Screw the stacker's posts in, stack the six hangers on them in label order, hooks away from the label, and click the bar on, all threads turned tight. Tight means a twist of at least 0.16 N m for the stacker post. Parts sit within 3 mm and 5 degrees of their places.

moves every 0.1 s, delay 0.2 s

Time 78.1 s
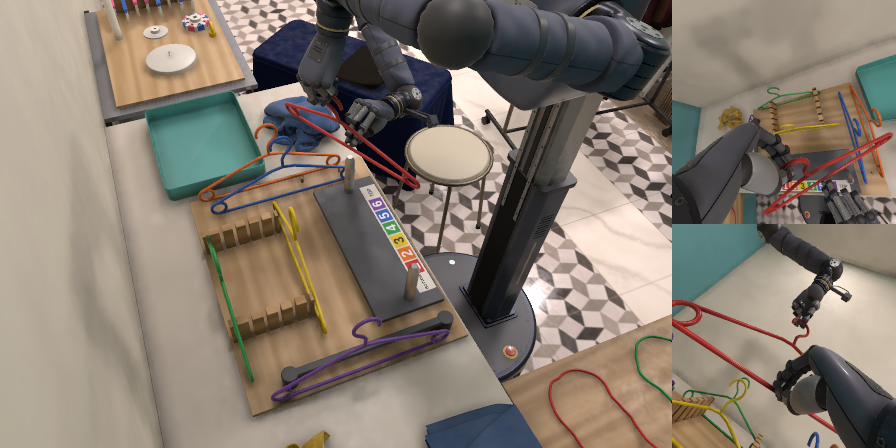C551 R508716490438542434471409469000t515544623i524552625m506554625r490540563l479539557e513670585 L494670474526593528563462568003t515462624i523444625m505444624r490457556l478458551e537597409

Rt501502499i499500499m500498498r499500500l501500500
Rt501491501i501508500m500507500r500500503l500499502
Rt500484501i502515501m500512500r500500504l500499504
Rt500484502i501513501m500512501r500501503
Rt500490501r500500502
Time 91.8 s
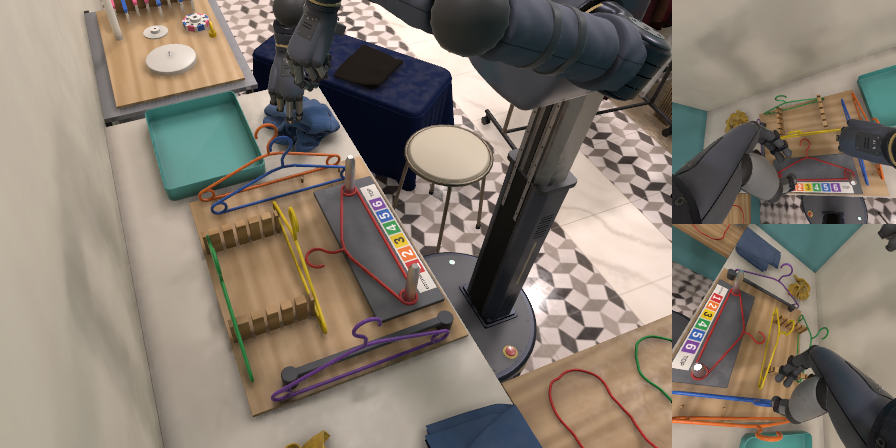C551 R474702500492598519500519402019t515530625i524563626m506564625r490540566l478539559e500636589 L490656470526593528563462568024t515472624i523434625m506434625r490460566l479461559e540592408

R471530519504483499500e491508484
R480528514503488499500
R486518509502493500500
R493510505
hold
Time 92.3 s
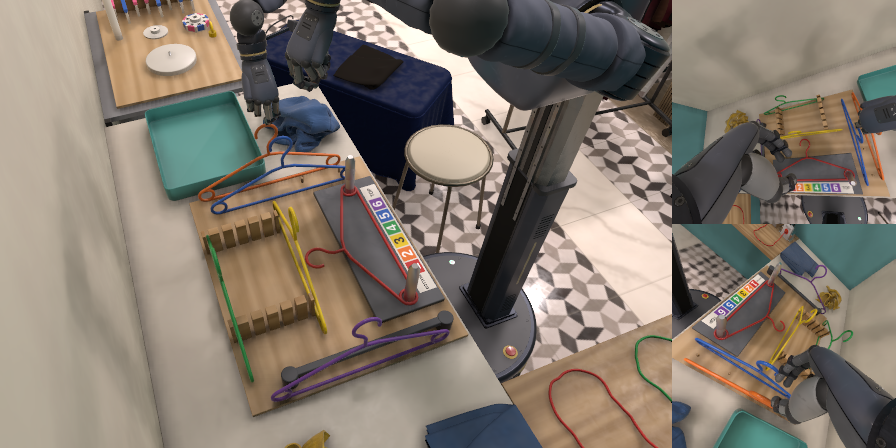C551 R457713511490597523534525409019t515530625i524563626m506564625r490540566l478539559e496639582 L489656470526593528563462568024t515472624i523434625m506434625r490460566l479461559e540592408

R501500500500499500500
hold
hold
R499508502 L502503500500504504500
R498516504 L505507500500508509500
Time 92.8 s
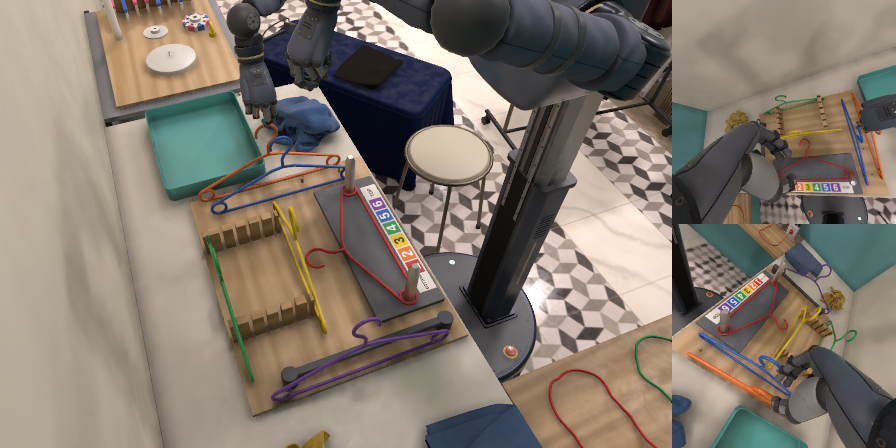C551 R456714512489597523536525410019t515530625i524563626m506564625r490540566l478539559e496640581 L490656470526593528563462568024t515472624i523434625m506434625r490460566l479461559e540592408

R498519505 L509511500500513516500
R498517504500500501500 L512514500500517520500
R499516504 L514516500500519522500
R500513503t500505500i500495500m500496500 L514517500500520523500
R500508502t500506500i500494500 L514518500500521524500e509508480
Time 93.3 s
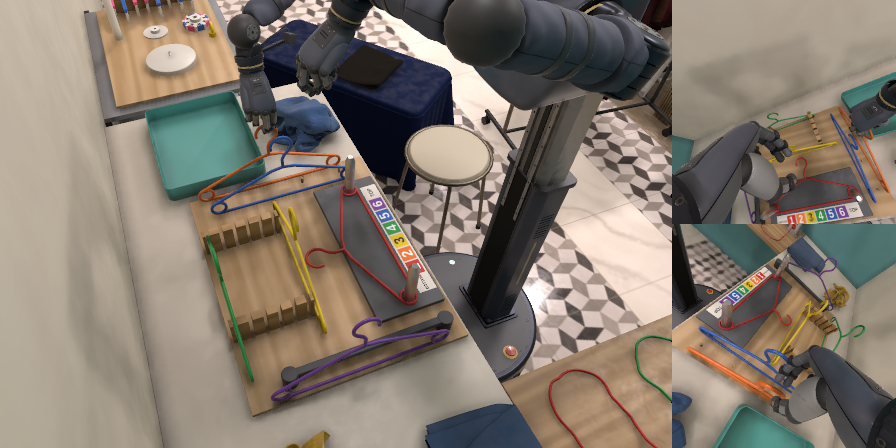C551 R454722514489597523536526410019t515530625i524563626m506564625r490540566l478539559e496643580 L493661470508597524583481552024t515472624i523434625m506434625r490460566l479461559e543591401

Rt500506500i500494500m500495501 L513519500500521524500e507514479
Rm500495500 L513519500500521524500e505524477
Rt500505498i499497499m500498499 L513519500501521525500e505534474
R499499500495500498500t501511496i498494498m500497498r500501498l501501498 L513518499501521525500
R499499501490500496500t501514495i498493497m500496497r500500497 L512518499500521525500
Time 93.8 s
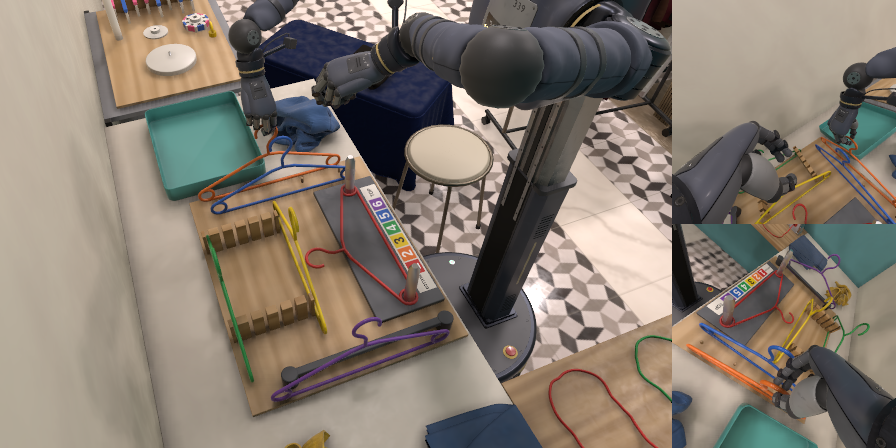C551 R454725515488597523536526410007t515535625i524558626m506558626r490540566l478539559e496645580 L499671470475593527596521516024t515472624i523434625m506434625r490460566l479461559e548597390

R499500502488500495500t501513495i499492497m500494497l501501497 L512518500500521525500
R499500503488500495500t502513496i499492497m499493497r500500497 L512519501501521525500
R500499502492500497500i498491497m499493497r500500497l500500498e503506503 L512519500501521525500e533558470
R500498500l500500498 L512519498500521525500e543562471
R501491499t502514495r500500497l500500498 L510518496500520524500e541552479
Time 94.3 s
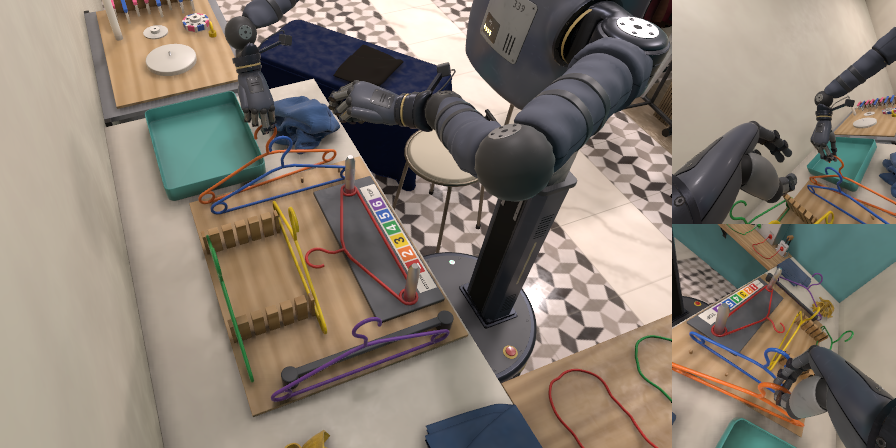C551 R454725515496600506537507407003t515539624i524556625m506558625r491540562l479540556e499648582 L504680471450576542577561482024t515472624i523434625m507434625r490460566l479461559e555622375

R501483499 L509517496500518521500
R500473500r499501497l500501498e499485506 L507515498500514517500
R499465501 L505511500500510512500
R499456502 L502505502500506507500
R500450501r500501499l500501498
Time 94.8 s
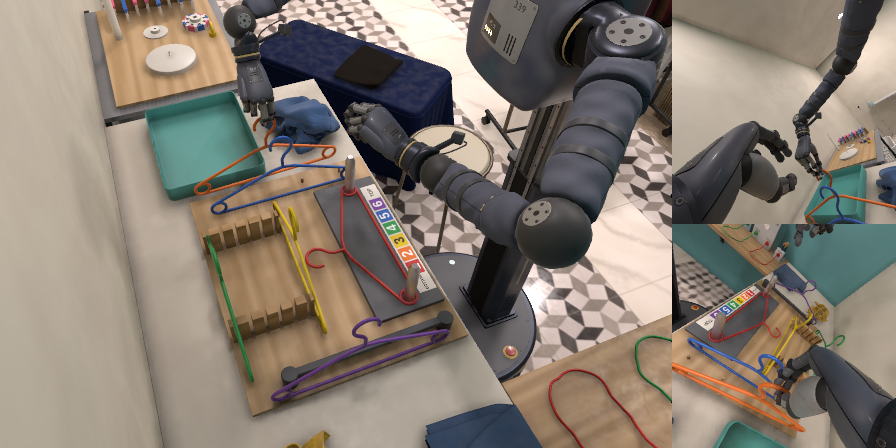C551 R454718515495600505537506407003t515539624i523557625m506558625r490540559l479540553e499645584 L509688470442557558544582464024t515472624i523434625m507434625r490460566l479461559e571645366

R501447500 L500499500500501501500
R501447499e500480505
R501447499t502513495r500501499e499479503
R501447499499499499500
R508453496496497496500
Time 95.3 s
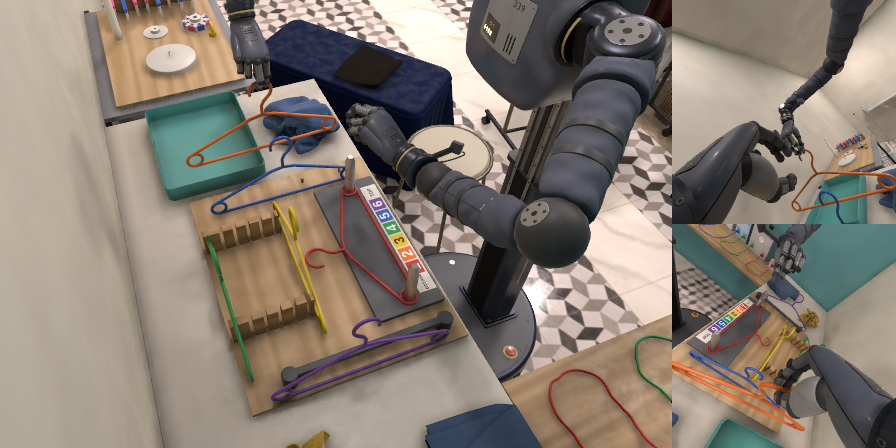C551 R454690515495600505537506407003t515539624i523557626m506558625r490542557l478542551e500635589 L510689470441553561537585462024t515472624i523434625m507434625r490460566l479461559e572646367

R516460491492494494500
R522469488489492492500
R524476486487491491500
R525481486486490491500
R525481486486490491500
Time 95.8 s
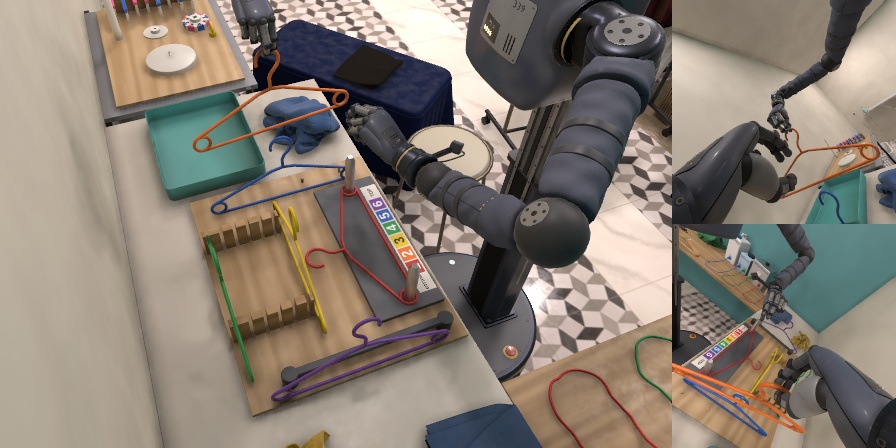C551 R462668511505600492546491411003t515539624i523557626m506558625r490542556l478542551e500630590 L509689470441553561537585462024t515472624i523434625m507434625r490460566l479461559e572646367

R525481486486490491500
R525481485487490491500e499503498
R524482486487491492500e499503498
R523484487488492492500e499504498
R518488490490493493500
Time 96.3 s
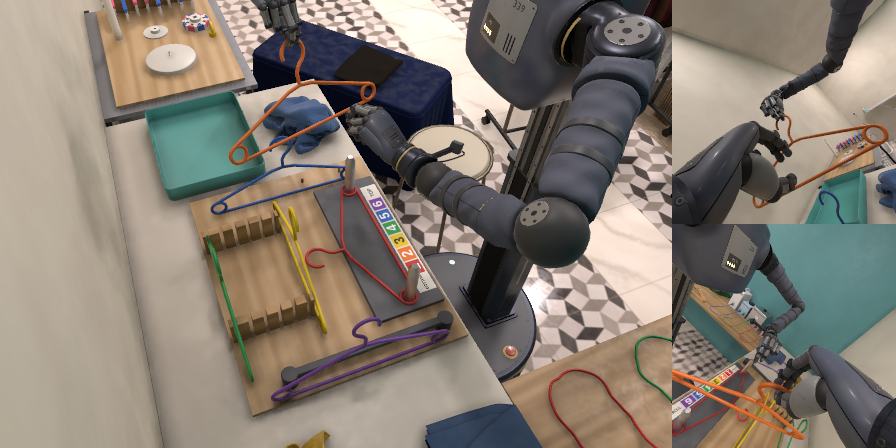C551 R474659503522594472556465425003t515539623i523557626m506558625r490542556l478542551e500632589 L509689470441553561537585462024t515472624i523434625m507434625r490460566l479461559e571646367

R513491493493495495500
R506495496
R502498498499499499500
hold
hold
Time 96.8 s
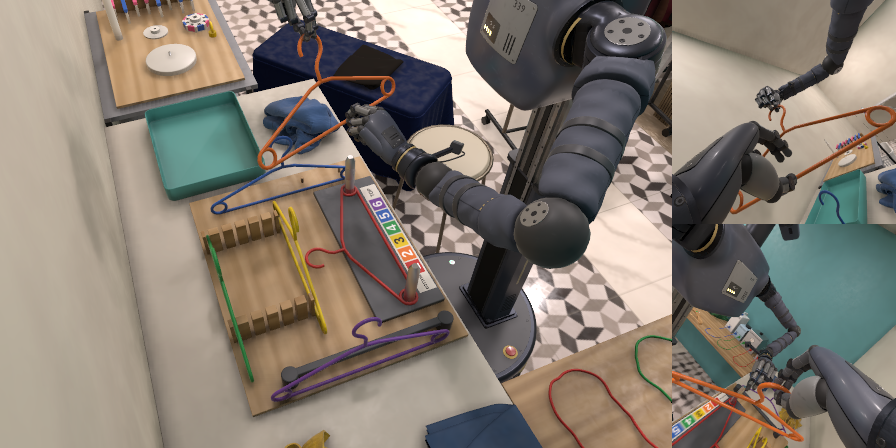C551 R483652498534586462559449438003t515539623i523557626m506558625r490542556l478542551e499634588 L509689470441553561537585462024t515472624i523434625m507434625r490460566l479461559e571646367

L495504504500499502500
L490509509501499504500
L485513513501498505500
L483514514501498505500
L484512513501499504500
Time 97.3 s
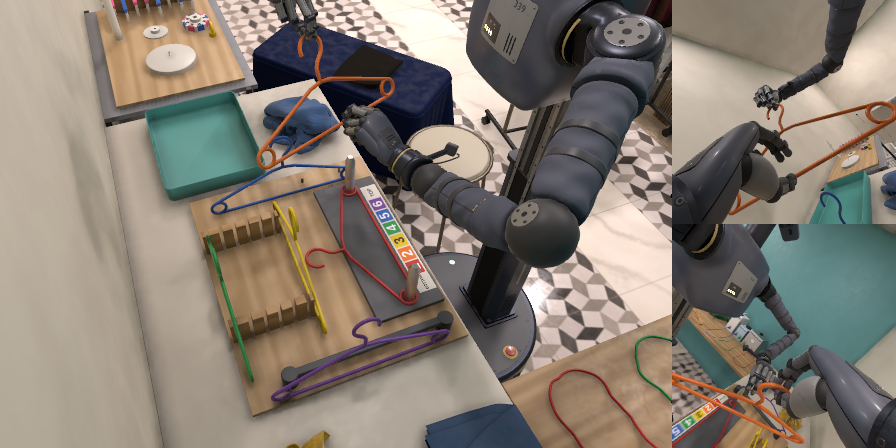C551 R483652498534586462559449438003t515539623i523557626m506558625r490542556l478542551e499634588 L507691472439551561535586462024t515472624i523434625m507434625r490460566l479461559e569648369

L487510511501499503500
L490508510
Rt501511496i499490496r500501500 L492506508
L495504505
hold
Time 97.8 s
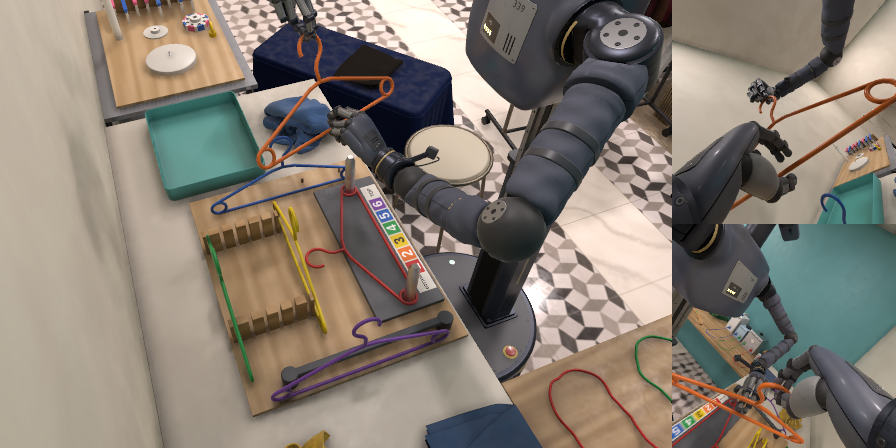C551 R483652498534586462559449438003t515539623i523557626m506558625r490542556l478542551e499634588 L499697479435546560530589464024t515472624i523434625m507434625r490460566l479461559e563656376

hold
Lt500497500i500504500m500504500
Lt500496500m500505500
Li500505500m500505500
Lt500496500i500505500m500505500
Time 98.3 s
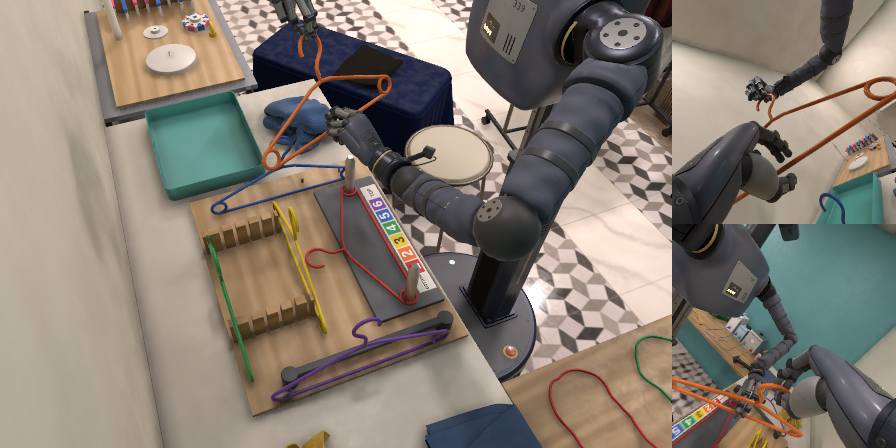C551 R483652498534586462559449438003t515539623i524556625m506558625r490543556l478542551e499634588 L498698480435546560530588464022t515472624i523434625m507435625r490460566l479461559e561657378

Lt500497500i500505500m500505500
Lt500497500i500505500m500505500
Lt500496500i500505500m500505500
Rt503512496 Li500505500m500503500
Lt500496501i500501500m500500499
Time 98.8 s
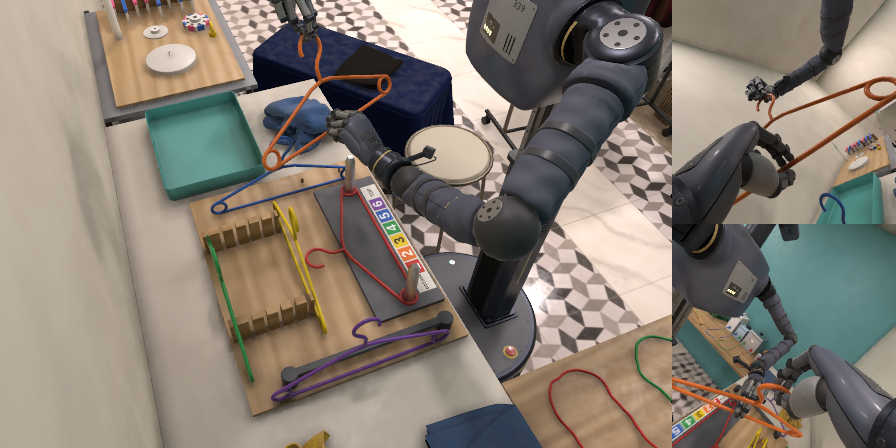C551 R483652498534586462559449438003t515539623i524556625m506558625r490543556l478542551e499634588 L498698480435546560530588464008t515466624i524443626m507443626r490460566l479461559e561657378

Lt501496499i499503499m499503498
Lt501490496i499505497m499506497r500500497l500499498
Lt502485493i498509496m499509496l501500497
Lt502484494r500500497l501500497
Lr500500497l501500498
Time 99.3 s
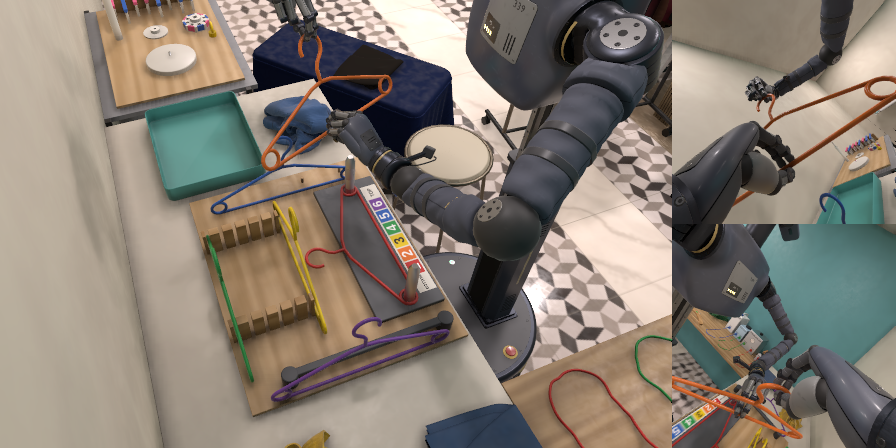C551 R483652498534586462559449438003t515539624i524556625m506558625r490543556l478542551e499634588 L498698480435546560530588464004t515463624i524444625m506445625r490460565l479461558e561657378

Lr500500497l500500498
Lr500500497l500500498
Lr500500497l500500498
Rt502509497i498493497m500495497
Rt501503499i499498499m500498499 Lt501485494r500499497l500499498
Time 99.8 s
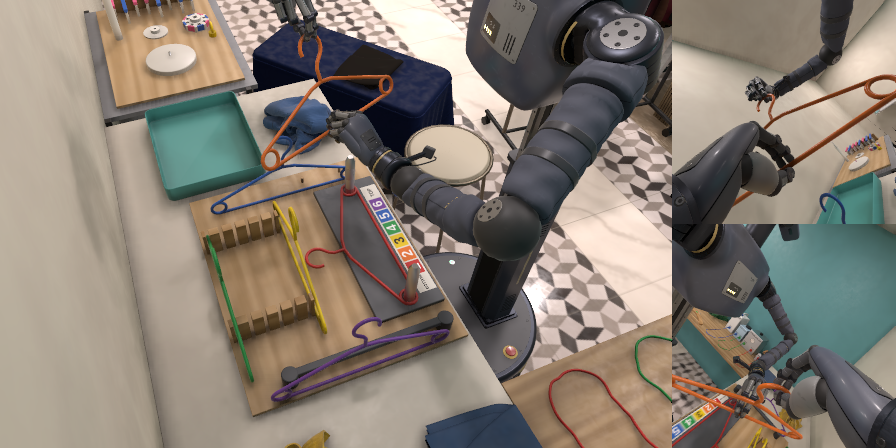C551 R483652498534586462559449438003t515539624i524556625m506558625r490543556l478542551e499634588 L498698480435546560530589464003t515463624i523445625m506445625r491460561l479461555e561657378

Rt500499500i500501500m500501500
Rt500498500i500502500m500502500
Rt500497500i500503500m500503500 Lr499499499l500499499
Rt500496500i500504500m500504500
Rt500495500i500505500r500498503l500498504
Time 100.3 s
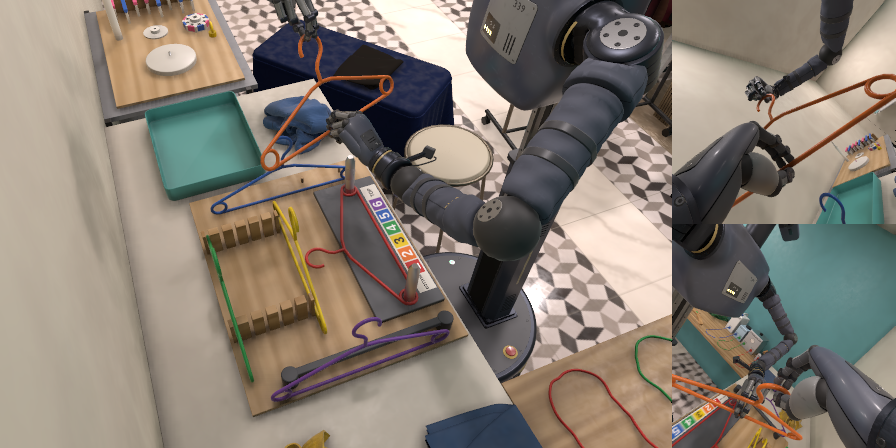C551 R483652498534586462559448438007t515536624i524558625m506560625r490543556l478542551e499634588 L498698480435546560530588464003t515463624i523445625m506445625r491459557l479460552e561657378

Rr500499503l500499503 Lr500498499l500499499
Rt500497500r500498507l501498506
Rr500500504
Rr500500504l500500503
Rr500500502l500500502
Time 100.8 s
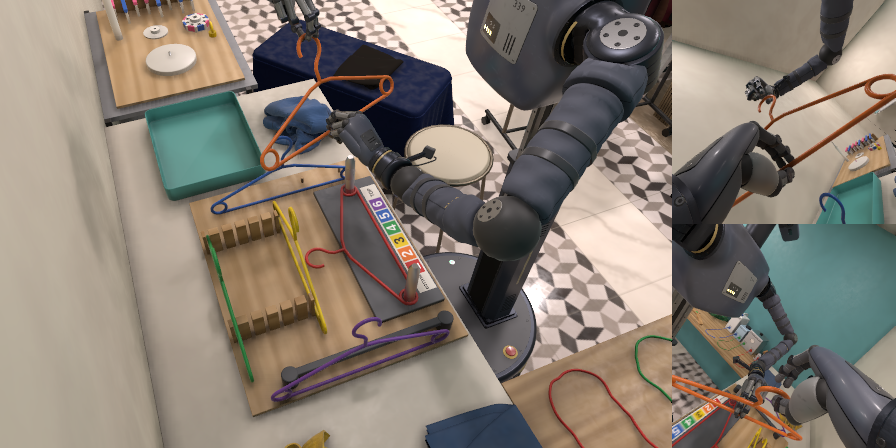C551 R483652498534586462559448438017t515531624i524563625m506563625r490541561l479540556e499634588 L498698480435546560530588464003t515463624i523445625m506445625r490457556l478458551e561657378

R500499501r500500502l500500502
R499495502
R497490504r500499501
R495487506m500501500r500499501 L503502499500497498500e502501499
R494486507 L507505497500493496500e507506498
R495485506 L513508495499489495500e513513497
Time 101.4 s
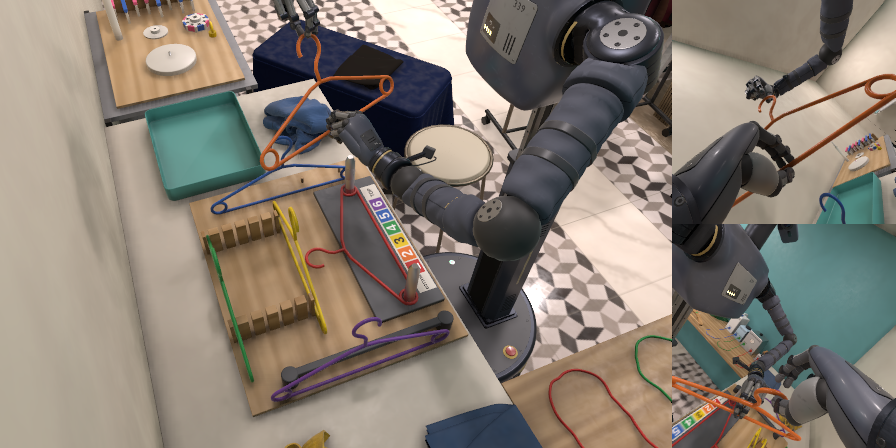C551 R483651499534586462559448438018t515530624i524563625m506563625r490541565l478539559e499634588 L498698480435546560530588464003t515463624i523445625m506445625r490457556l478458551e561657378

R495486505501502500500 L516509494499486493500e516517498
R494492501503506499500 L517510494499484492500e515518500
R493501495506510497500 L517511493499483492500e514519503
R493518485510517495500 L517512493499482492500e512520506
R495532476513522495500 L517512493499482491500
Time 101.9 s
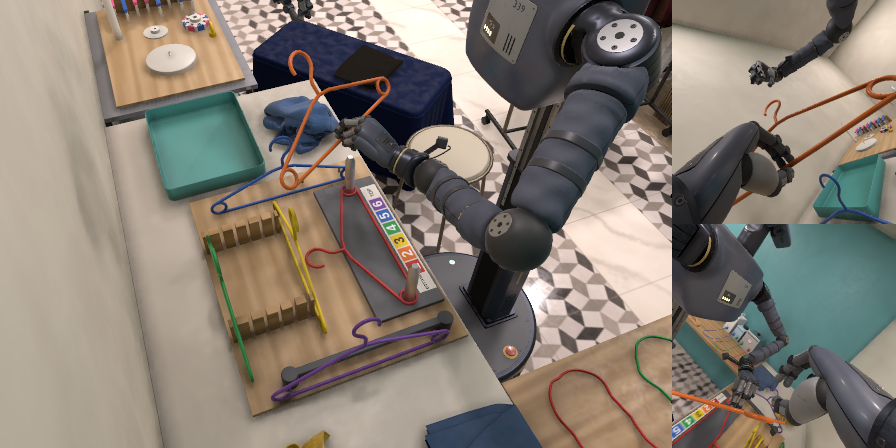C551 R479644501533586462556449435018t515530624i524563625m506564625r490540566l478539559e499631588 L504702477429554546546584472003t514463623i523445625m506445625r490457556l478458551e568664377

R496540472515525494500 L517512494499483491500
R497542470515526494500 L517512494499483492500
R497543469515527494500e497499496 L517511493499482492500
R497544469515527494500e494496491 L516511493499482492500e507522517
R496543469515527494500 L516512494499483492500e507521518
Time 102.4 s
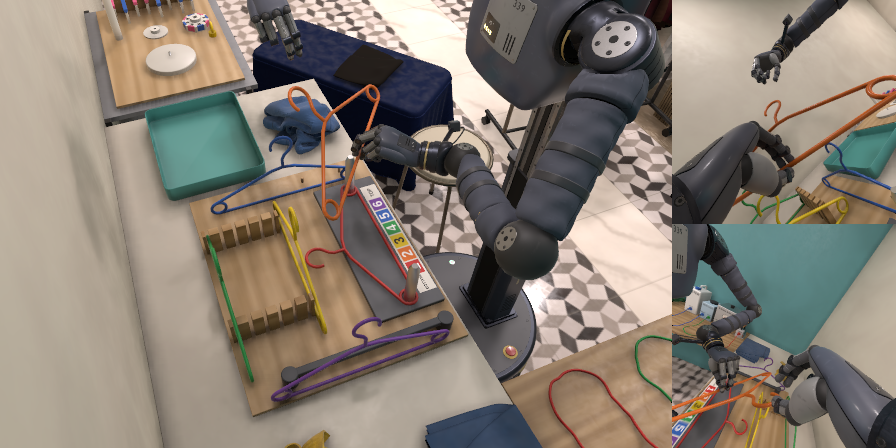C551 R476660490529591471521464409019t515530624i524563625m506564625r490540566l478539559e499632588 L513709472428566521565575488003t514463623i523445625m506445625r490457556l478458551e574675381

R496543469515527494500 L516514493499483491500e509522519
R496543469515527494500 L516517493499482491500e511523521
R496543469516527495500 L516520493499482492500e511522522
R496543469516527495500 L516527493498483492500e513521522
R495543468516527494500 L515532493499485493500e521521520
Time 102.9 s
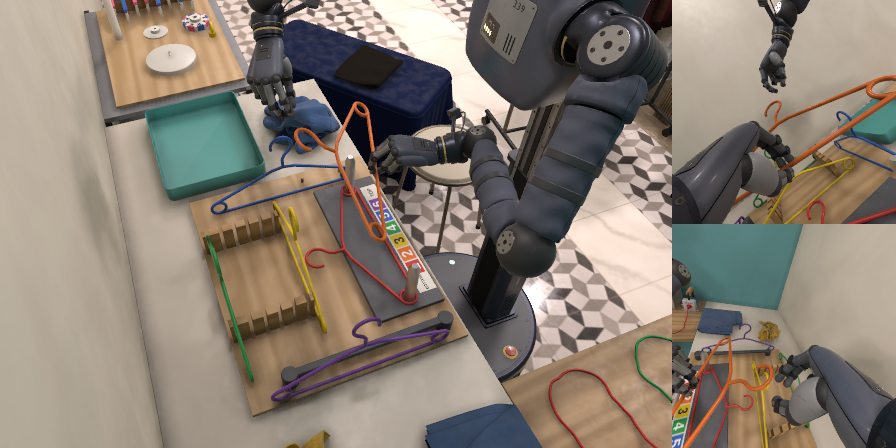C551 R474683474530594483472492404019t515530624i524563625m506564625r490540566l478539559e494630579 L522717468437577498577563511003t514463623i523445625m506445625r490457556l478458551e579687391

R494542467516528494500 L512530494499489494500e525519516
R494540465516528494500 L508523496499493496500
R495535464516527495500 L503513498500496499500
R495530465515525495500
R495521471512519496500 L500500500500500500500
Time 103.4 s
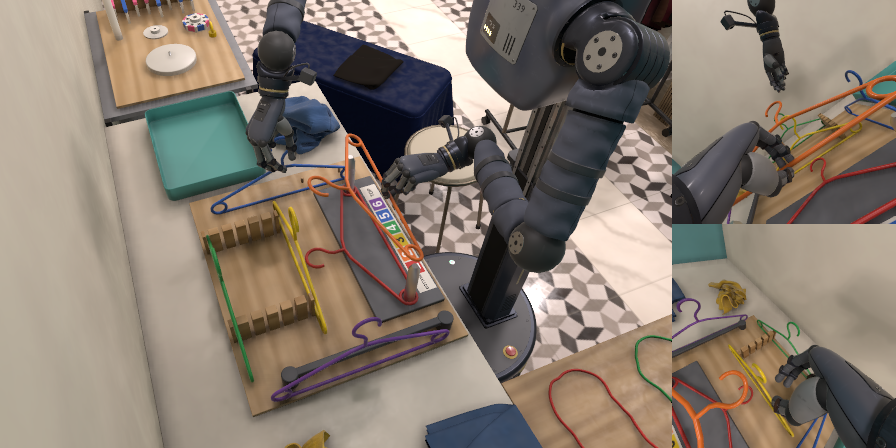C551 R472705458536593495431523431019t515530624i524563625m506564625r490540566l478539559e485627552 L529732464449584483579554528003t514463623i523445625m506445625r490457556l478458551e588696400

R497514479508513497500
R499506490504507499500
hold
hold
Lt500486495i499509497
